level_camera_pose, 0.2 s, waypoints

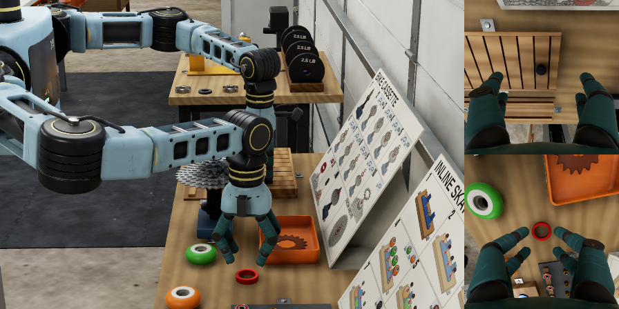R 15 629 1199, 0 100 0, 98 0 -19, 36, tips 19 -26 131, 19 26 131, -19 26 131, -19 -26 131. L 51 611 1579, 0 100 0, -1 0 -100, 112, tips 19 65 131, 19 -66 131, -19 -66 131, -19 66 131. Base. Camera 682, -1 35 94, 100 2 0
R504657550500600500598500481036t500500500i500500500m500500500r500500500 L513653645500600500499500400112t500500500i500500500m500500500r500500500 B500500500

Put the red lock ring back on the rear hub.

R504659550500600500598500481037i500501500 L513653645500600500499500400111
